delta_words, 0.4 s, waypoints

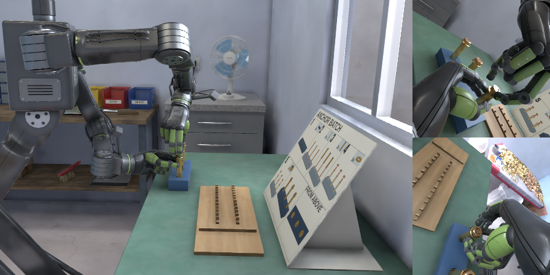R -78 324 1203, -3 100 -2, -20 -2 -98, 30, tips 15 25 124, 24 70 125, 6 69 125, -10 41 62, -21 39 57. L -84 363 1200, 97 14 -21, -21 0 -98, 12, tips 16 -32 124, 24 -58 125, 6 -59 125, -10 -43 56, -22 -42 51. Base. Camera 441, 0 23 97, 100 -2 0

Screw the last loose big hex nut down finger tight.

R near 1 tipaway 1 ccw 45 open 1t500500500i500500500m500500500r500500504l500501503 L right 0 tipaway 0 close 12t501483494i497513495m499507497r500500500l501500501 B500500500
